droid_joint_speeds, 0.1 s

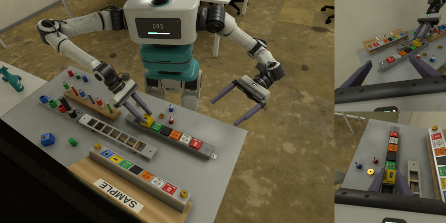R joints 105 41 -117 115 -85 30 -3, 452 -16 92, 20 61 -77, 95 -31 0, 39. L joints -27 46 37 118 -69 62 -57, 423 320 148, 64 -70 -32, -74 -67 -1, 128. Torso joints 364. Base. Camera 949 248 771, -61 -20 -77, -20 97 -9

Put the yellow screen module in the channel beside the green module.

[-0.08, -0.01, -0.05, -0.02, -0.11, -0.07, 0.03, 0.77, 0.00, 0.00, 0.00, 0.00, 0.00, 0.00, 0.00, 0.00, 0.000, 0.000, 0.000, 0.00]
